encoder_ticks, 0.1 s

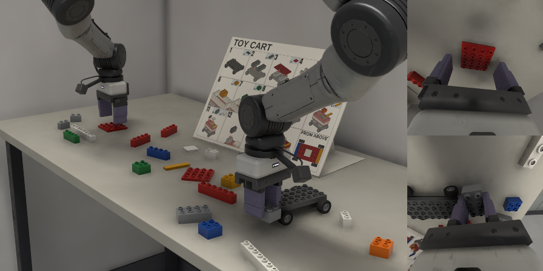R joints 41 29 -124 105 22 -62 -15, 165 -132 46, 0 0 -100, -81 -58 0, 31. L joints -44 8 53 77 45 -61 -40, -113 568 39, 1 0 -100, -45 89 0, 84. Torso joints 571. Base. Camera -76 -1112 488, 13 95 -29, 99 -13 0
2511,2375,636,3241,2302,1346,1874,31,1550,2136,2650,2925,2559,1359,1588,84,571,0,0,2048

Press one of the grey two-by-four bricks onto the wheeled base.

2536,2367,671,3289,2345,1292,1906,0,1550,2137,2650,2925,2559,1359,1588,84,571,0,0,2048
